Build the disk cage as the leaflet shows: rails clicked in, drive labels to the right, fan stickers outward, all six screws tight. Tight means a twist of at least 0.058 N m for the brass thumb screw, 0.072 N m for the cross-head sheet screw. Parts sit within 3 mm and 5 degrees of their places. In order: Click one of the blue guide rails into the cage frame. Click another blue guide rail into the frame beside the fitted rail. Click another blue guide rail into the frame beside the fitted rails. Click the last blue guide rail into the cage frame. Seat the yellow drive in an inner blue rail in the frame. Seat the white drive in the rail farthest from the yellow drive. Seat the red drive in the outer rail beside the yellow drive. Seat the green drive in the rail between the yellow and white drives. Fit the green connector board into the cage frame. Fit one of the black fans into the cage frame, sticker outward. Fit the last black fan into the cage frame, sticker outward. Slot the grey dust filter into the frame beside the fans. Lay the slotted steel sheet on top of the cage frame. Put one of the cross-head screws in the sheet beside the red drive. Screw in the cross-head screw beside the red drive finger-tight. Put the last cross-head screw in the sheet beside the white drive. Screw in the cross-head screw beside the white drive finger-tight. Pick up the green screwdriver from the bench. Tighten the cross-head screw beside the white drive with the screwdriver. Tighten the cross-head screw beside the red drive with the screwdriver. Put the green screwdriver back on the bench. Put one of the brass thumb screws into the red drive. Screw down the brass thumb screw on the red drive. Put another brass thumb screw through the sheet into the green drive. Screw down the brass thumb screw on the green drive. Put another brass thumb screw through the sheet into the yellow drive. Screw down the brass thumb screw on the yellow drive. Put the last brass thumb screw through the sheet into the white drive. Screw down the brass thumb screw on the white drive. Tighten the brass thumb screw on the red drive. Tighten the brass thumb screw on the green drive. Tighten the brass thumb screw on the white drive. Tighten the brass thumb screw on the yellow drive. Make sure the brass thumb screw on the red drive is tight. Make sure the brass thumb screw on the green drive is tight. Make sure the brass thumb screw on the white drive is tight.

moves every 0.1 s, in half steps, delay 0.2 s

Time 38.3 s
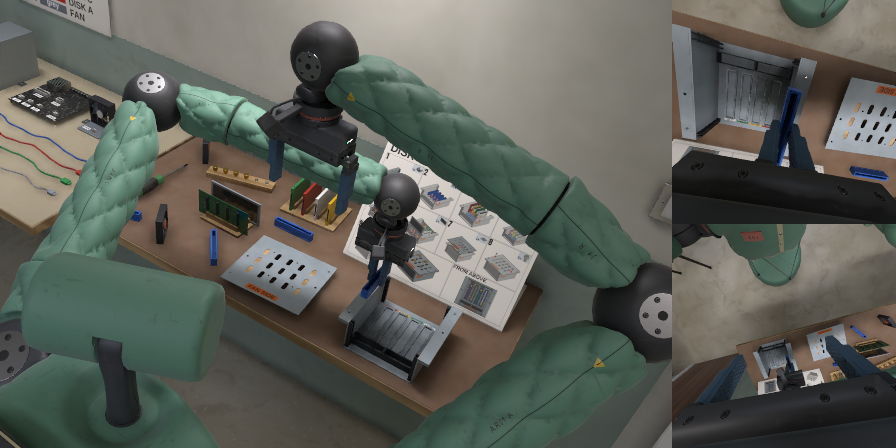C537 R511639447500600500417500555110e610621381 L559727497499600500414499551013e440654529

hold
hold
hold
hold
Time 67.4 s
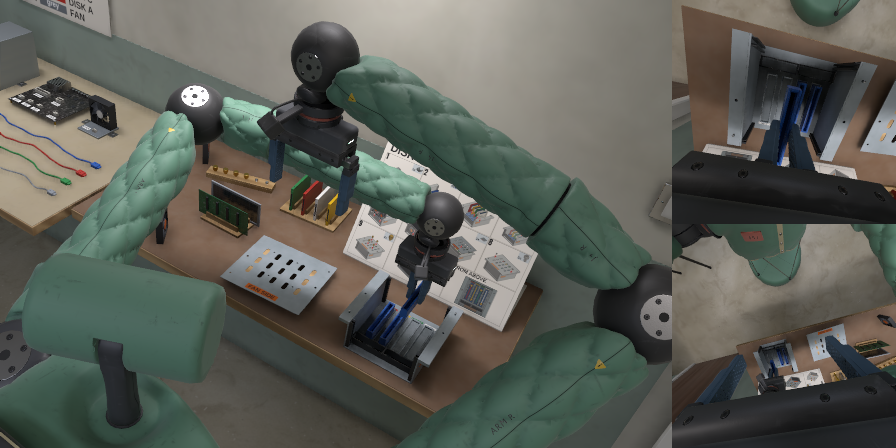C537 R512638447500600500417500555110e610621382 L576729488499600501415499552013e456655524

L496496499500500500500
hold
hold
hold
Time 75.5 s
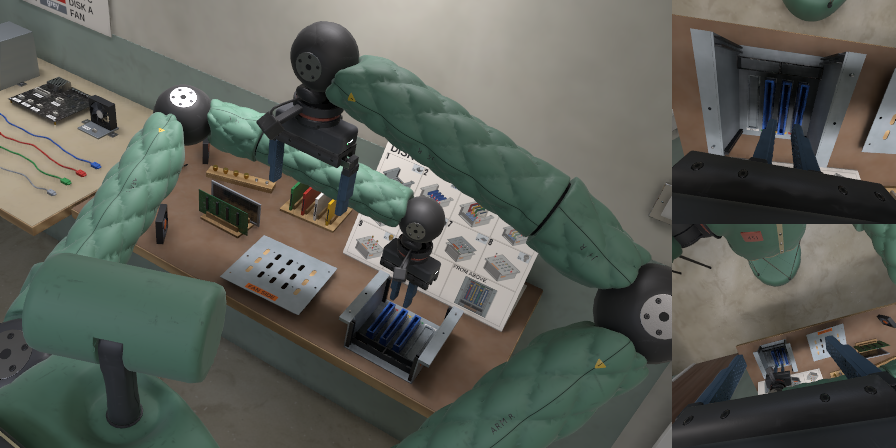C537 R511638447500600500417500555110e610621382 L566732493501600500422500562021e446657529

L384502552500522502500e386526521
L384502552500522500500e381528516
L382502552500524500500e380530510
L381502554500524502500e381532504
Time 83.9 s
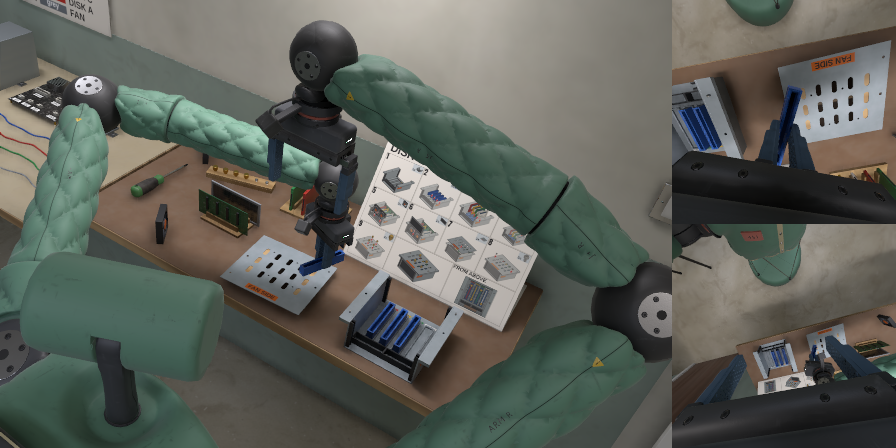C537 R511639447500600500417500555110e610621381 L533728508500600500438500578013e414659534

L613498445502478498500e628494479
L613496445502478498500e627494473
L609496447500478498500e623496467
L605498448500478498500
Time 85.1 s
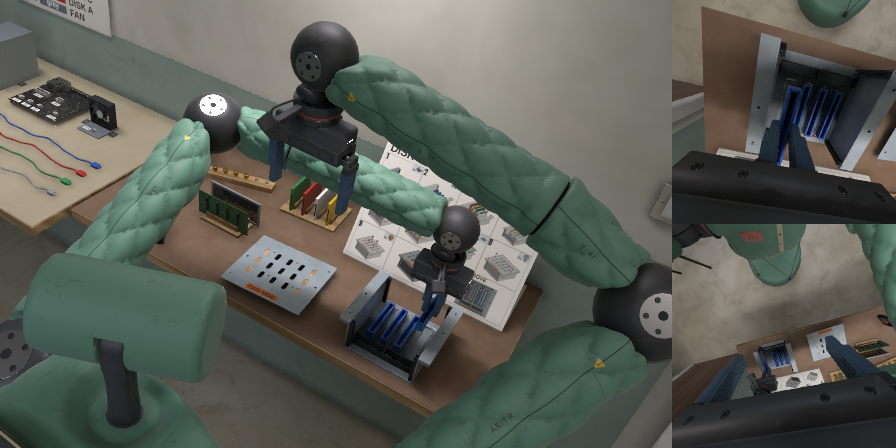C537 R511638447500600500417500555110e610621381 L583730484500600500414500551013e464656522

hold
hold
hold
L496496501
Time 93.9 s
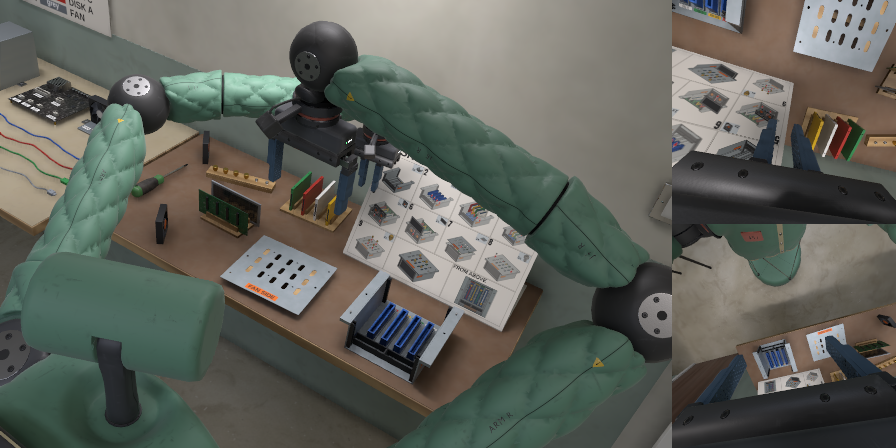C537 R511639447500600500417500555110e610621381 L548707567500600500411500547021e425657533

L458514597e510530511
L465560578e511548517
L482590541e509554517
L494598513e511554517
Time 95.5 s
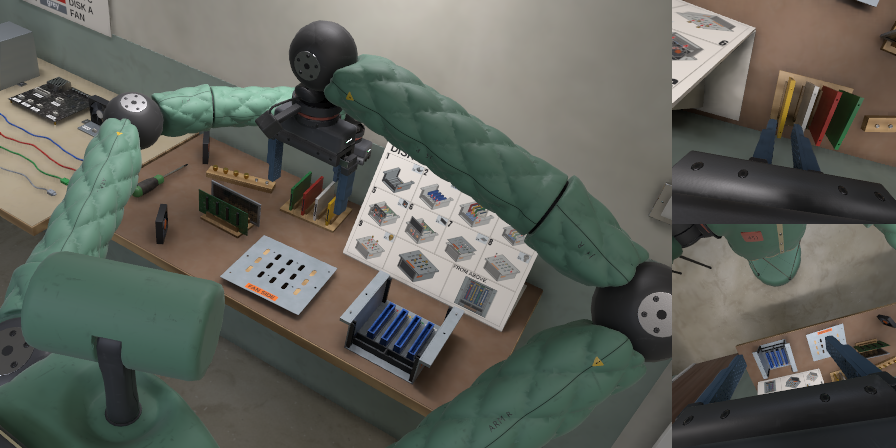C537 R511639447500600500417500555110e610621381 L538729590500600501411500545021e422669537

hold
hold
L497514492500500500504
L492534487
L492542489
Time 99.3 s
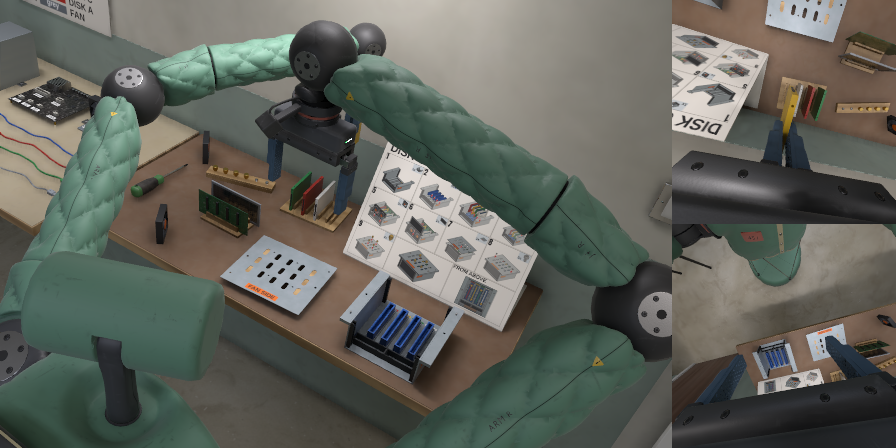C537 R511638447500600500417500555110e610621381 L539685581500600500415500552006e424650530

L520504442500580500500e517518508
L522512434498582500500e517522508
L525522423498580500500e518526509
L526528417500580500500e518528509
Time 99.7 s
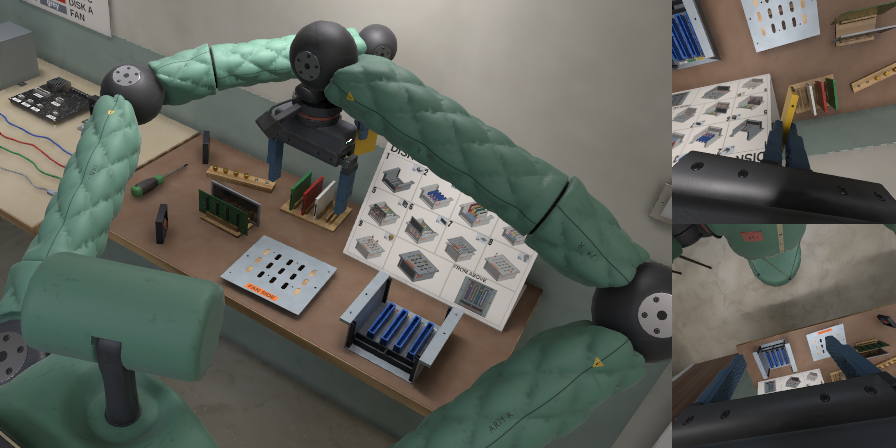C537 R511639447500600500417500555110e610621381 L544685568500600500456500590006e424651530

L526530417500580500500e520526509
L528534415500582500500e524528509
L530534415500580500500e530534510
L528534415500578500500e531530507
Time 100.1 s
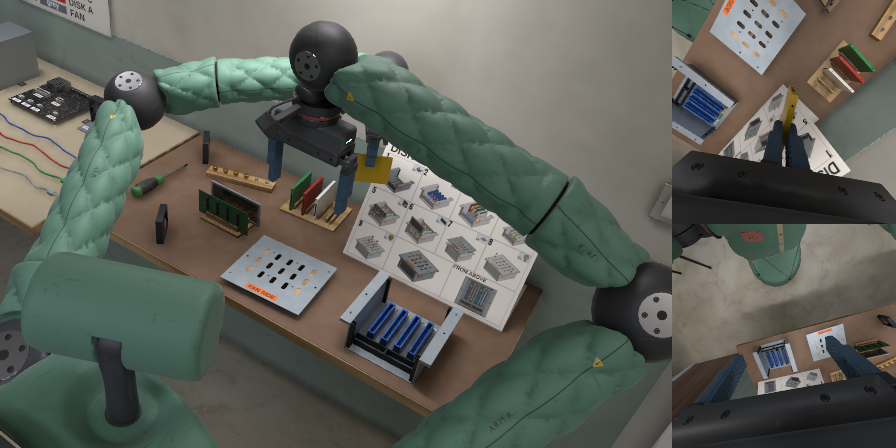C537 R511638447500600500417500555110e610621381 L550692550500600500518500598006e426655532

L527536413498580500500e533530507
L528534415498578500500e537532507
L527534413500582500500e541534506
L526532415500580500500e541534504
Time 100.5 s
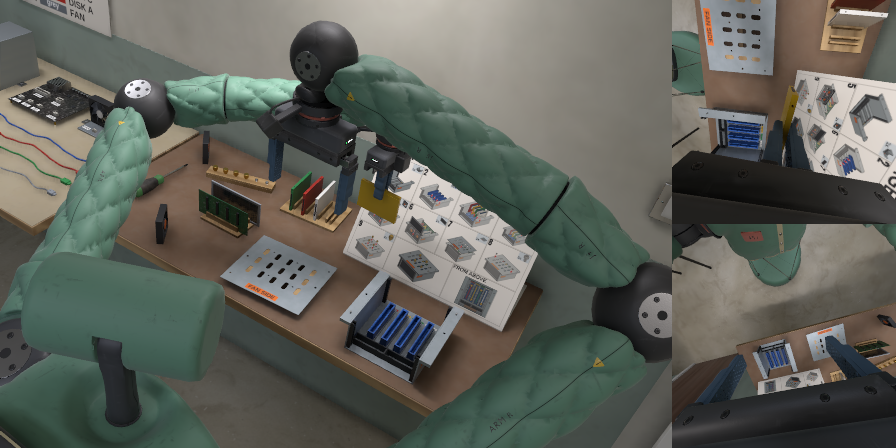C537 R511638447500600500417500555110e610621381 L556701532500600500571500570006e431660533

L528532415500578500500e545536503
L528536415500580500500e549534501
L528534417500580500500e548532499
L527534413498580500500e552536498
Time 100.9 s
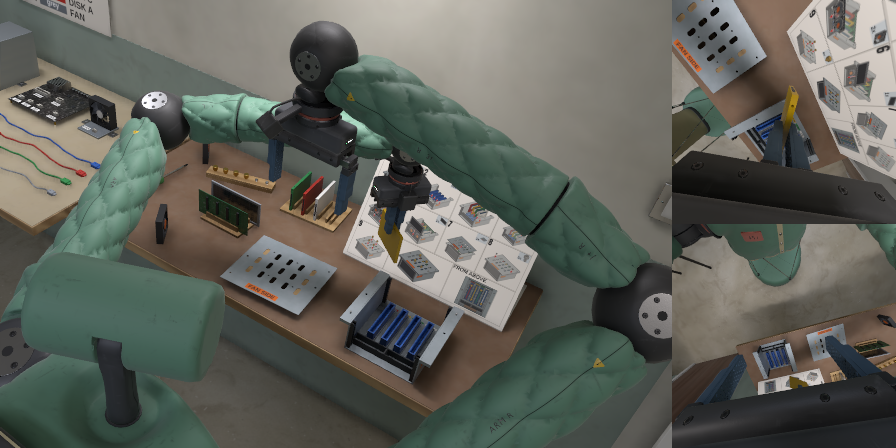C537 R511638447500600500417500555110e610621381 L562709513500600501599500516006e439666534

L524532418498576500500e548538499
L522530428500568500500e546534497
L515526449500548498500e534528497
L506522473500526498500
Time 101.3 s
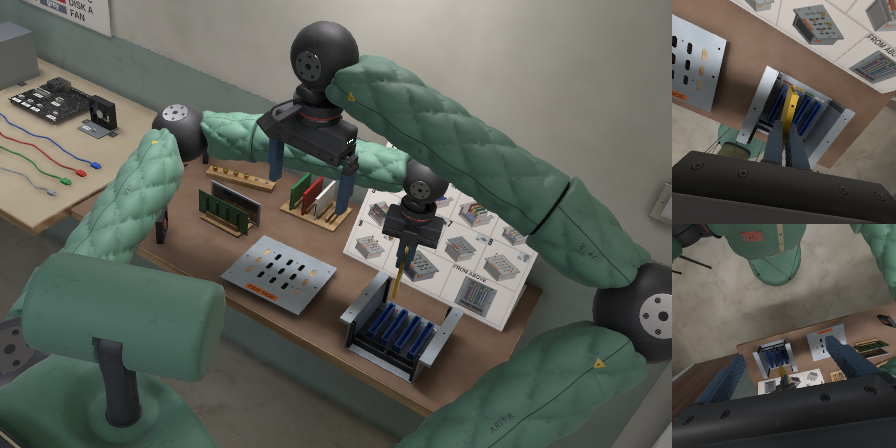C537 R511639447500600500417500555110e610621381 L568717496500600500591500459006e449672533

L500512490500510500500
hold
L498496498
hold
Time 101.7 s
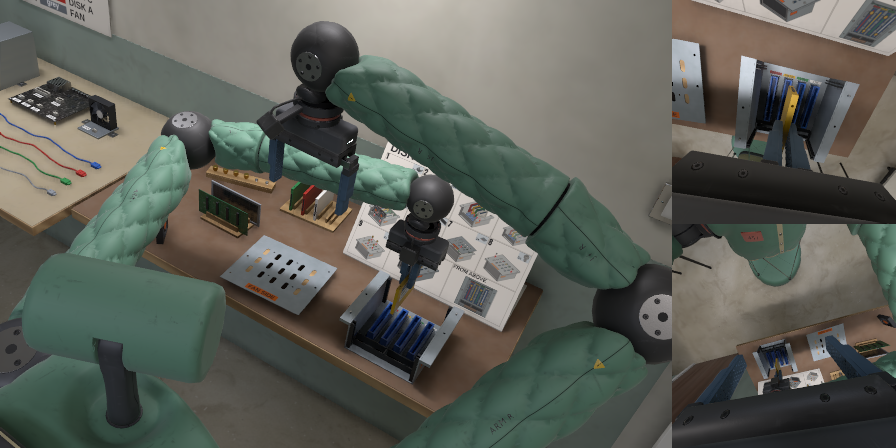C537 R511638447500600500417500555110e610621381 L570720492500600500586500448006e451674533

hold
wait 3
L496496503
L494498503
hold
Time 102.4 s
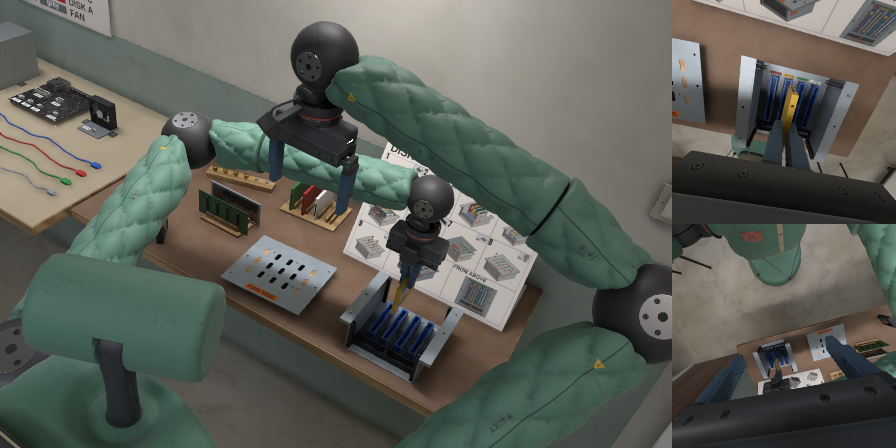C537 R511639447500600500417500555110e610622381 L570720492500600500586500449006e451674533

L498496498
hold
L498498498
L495508497500500498500
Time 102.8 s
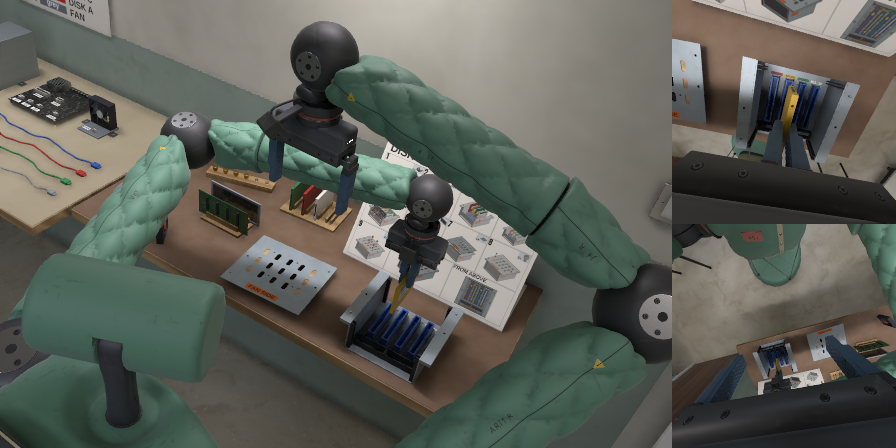C537 R511639447500600500417500555110e610621381 L569720493500600500586500449006e450674533

L495520495
L497534496
L498544498
L498548498e505530505
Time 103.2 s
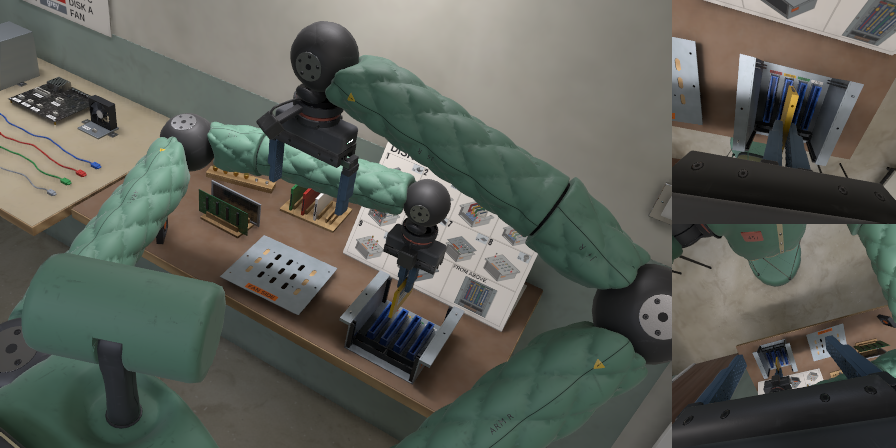C537 R511638447500600500417500555110e610622381 L569725492501600500586500449006e450677534

L498548498e503530506
L496534499e505524503
L496520499
L498506498
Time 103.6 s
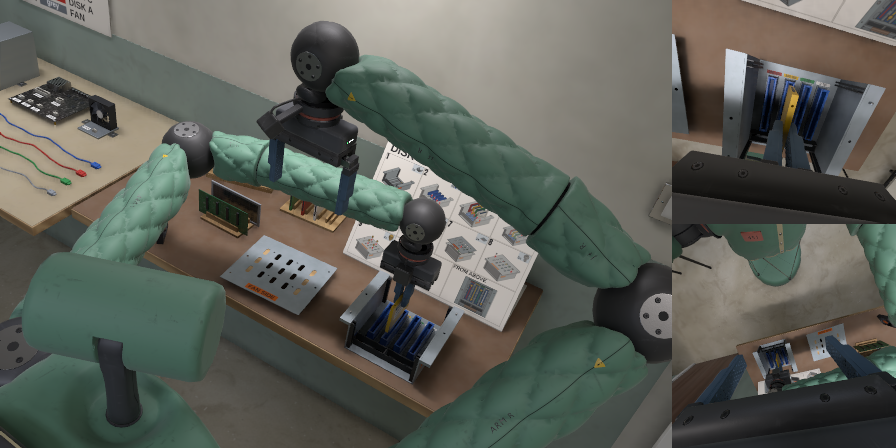C537 R511639447500600500417500555110e610621381 L569736492500600500586500448006e450681535

hold
L498498500
hold
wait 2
L500498498
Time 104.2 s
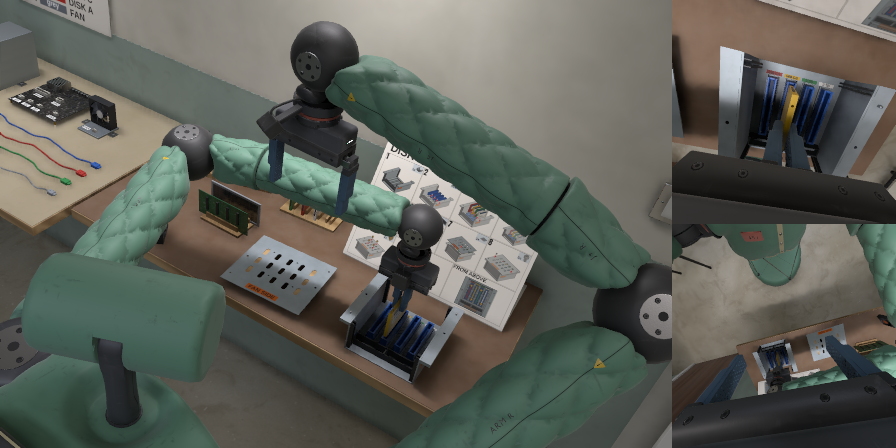C537 R511639447500600500417500555110e610621381 L569737492501600500586500449006e450682535

L500502500
L500504500
L498502500
L496502499
hold
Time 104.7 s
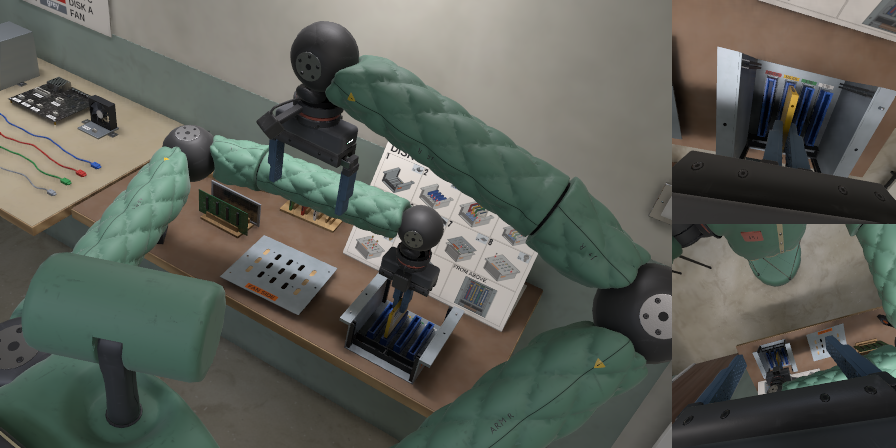C537 R511639447500600500417500555110e610621381 L569738492501600500586500449006e450683535

L498500498
L498502498
L500502498500500500500
L500500500
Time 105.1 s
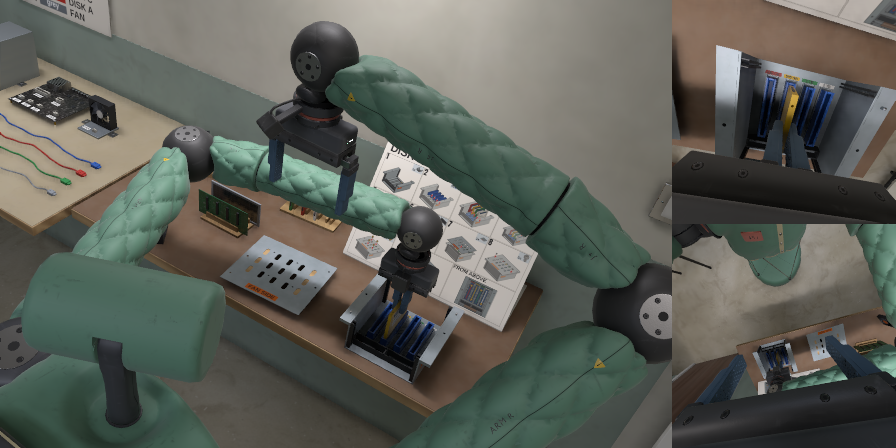C537 R511639447500600500417500555110e610621381 L569739492501600500586499449006e450684535

L498500500
L498502498
hold
hold
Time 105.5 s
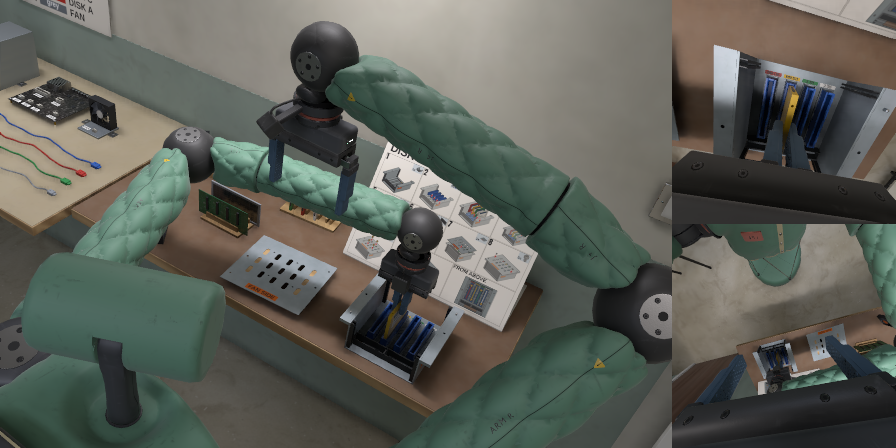C537 R511638447500600500417500555110e610621381 L569740492501600500586499449006e451684535

hold
L498504498
L498510498
L498512500
L498508500
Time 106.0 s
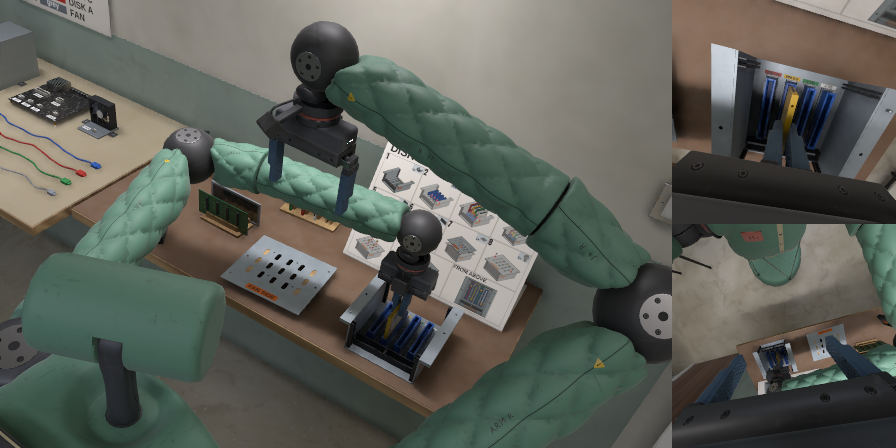C537 R511638447500600500417500555110e610621381 L569742492501600500586500449006e451685535

L498504498
hold
hold
L498500498500500500512
hold
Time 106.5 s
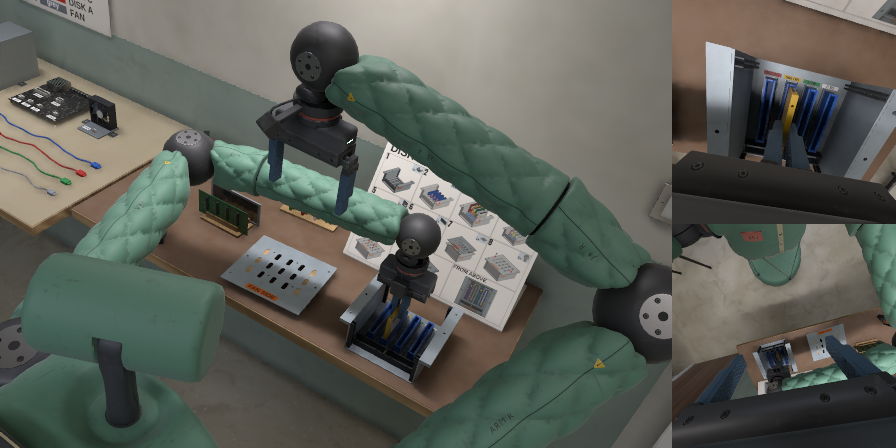C537 R511639447500600500417500555110e610621381 L569743492501600500586499449006e451686535

hold
hold
hold
hold
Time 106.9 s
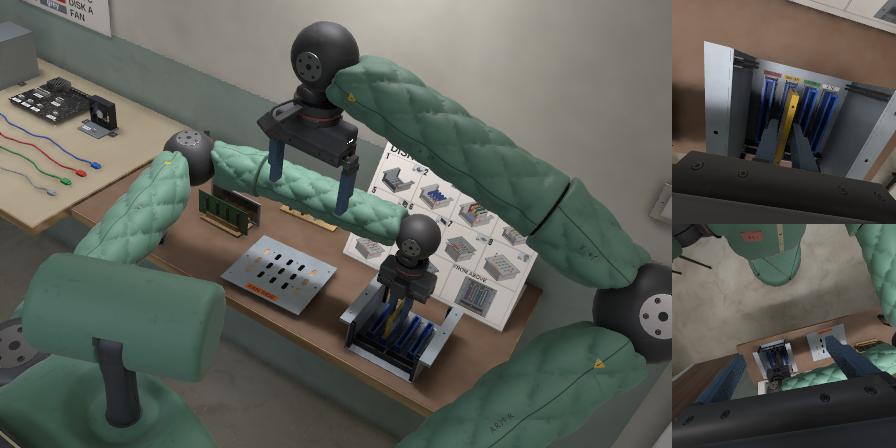C537 R511639447500600500417500555110e610621381 L569743492501600500586500449018e451686535

L498464500
L495434507e497474496
L481428537e476470502
L466438570502498498500e453482509
L455462594502496498500e440498515
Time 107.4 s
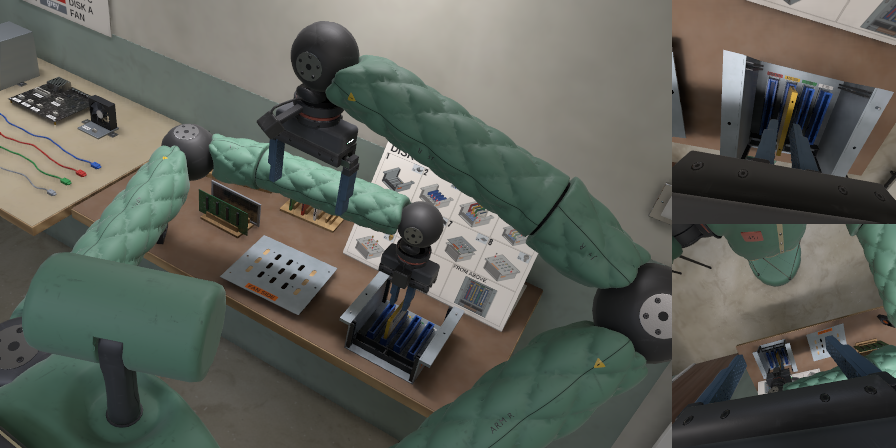C537 R512639447500600500417500555110e610621381 L568733496501600500586500449018e448680535

L451488604504498497500e440510515
L452500610504498497500e440518515
L452500608504498499500e443518513
L451496606504498499500e449516510
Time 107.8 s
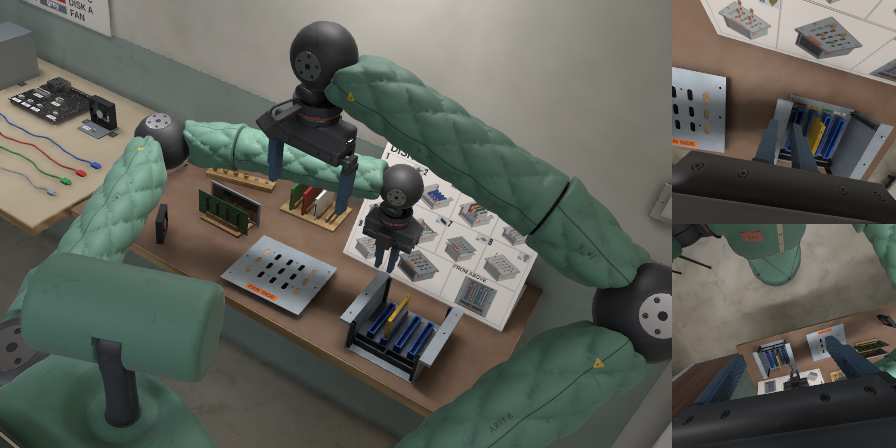C537 R511639447500600500417500555110e610621381 L558729518503600502587499451018e432680538

L453498604504498497500e451514507
L452498608504498497500e455516507
L453496606506498499500e458514504
L451498606506496499500e464514503
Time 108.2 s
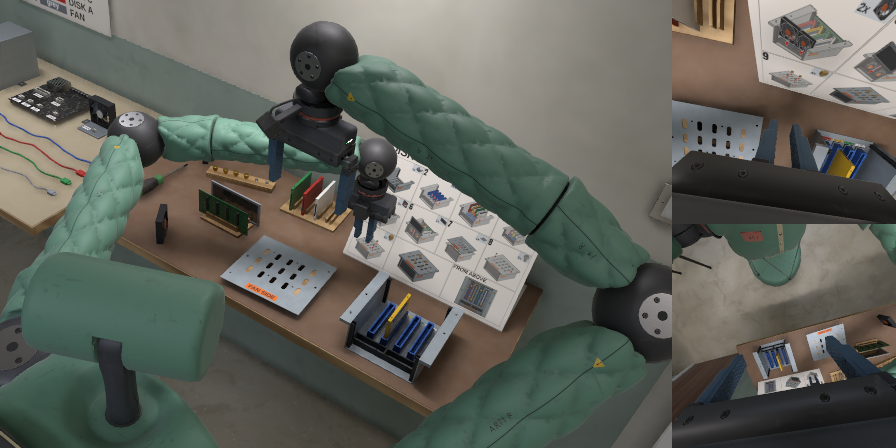C537 R511638447500600500417500555110e610621381 L547729542504600504588499452018e419682540

L453498604e470514502
L453498606504498497500e478514503
L452498608506498497500e476512502
L455498602506498499500
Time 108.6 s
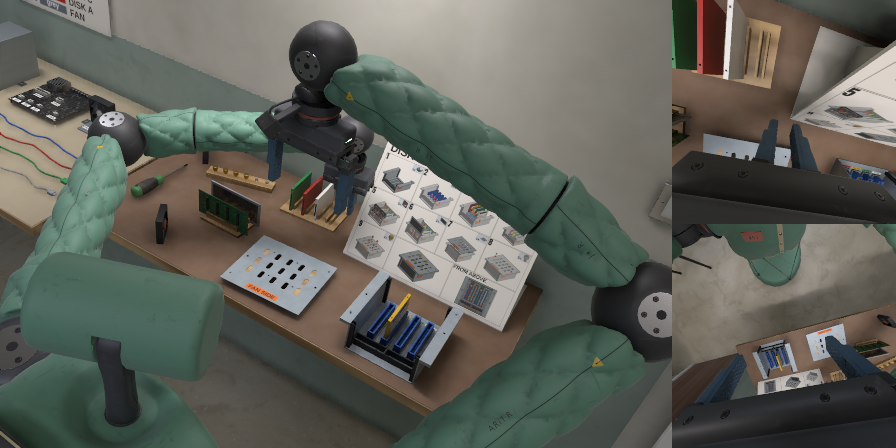C537 R511638447500600500417500555110e610621381 L537729567505600507588499453018e410684541

L460498587504498499500
L473496561
L483496537
L494496515
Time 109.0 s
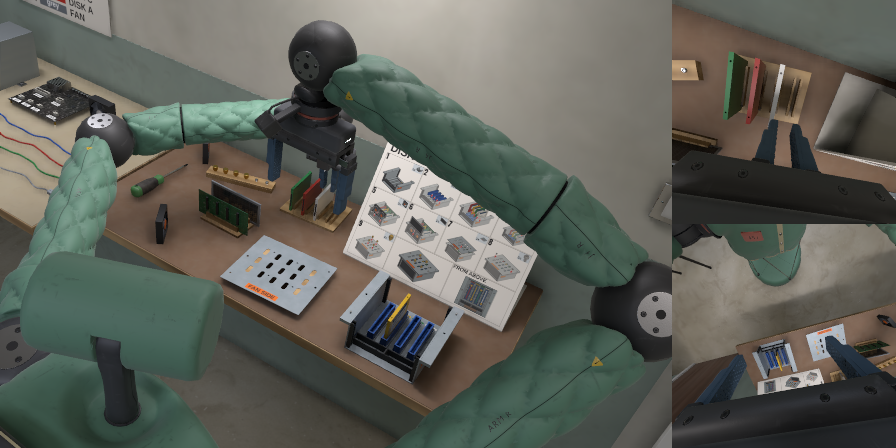C537 R511639447500600500417500555110e610621381 L528729586506599509589499455018e405686541

L498496502502498500500
hold
L501496496502500500500
hold
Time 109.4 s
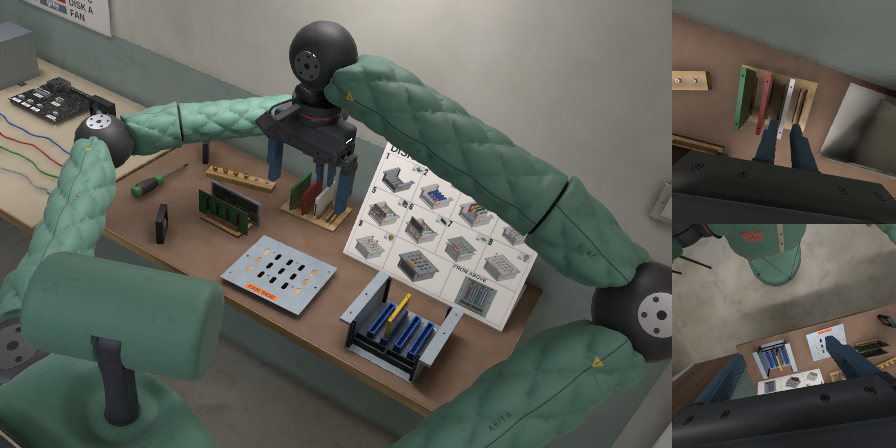C537 R511638447500600500417500555110e610621381 L527729589506599510589499455018e405686541

hold
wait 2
L501494496
L503494493
hold
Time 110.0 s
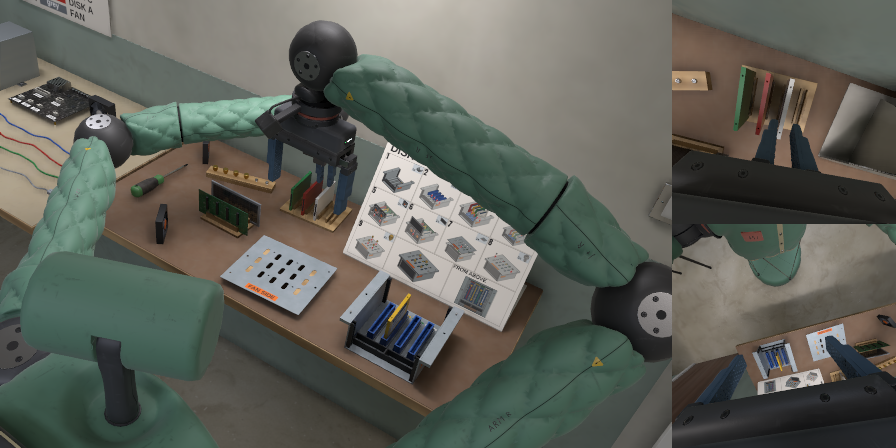C537 R511639447500600500417500555110e610621381 L527729589506599510589499455018e405686541

hold
hold
L503516508500500500508
L506534515e527516504
L508540515500500502500
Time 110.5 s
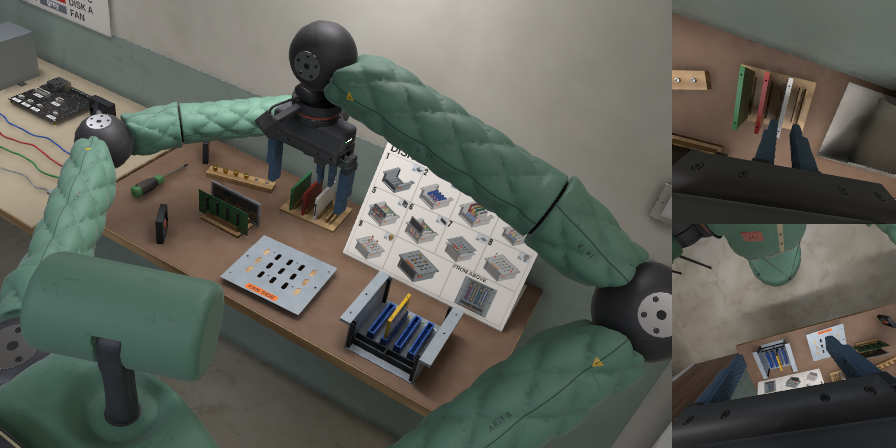C537 R511638447500600500417500555110e610621381 L528729588506599510589499455018e405687541

L505536509
L503536504
L502532502
L502516500
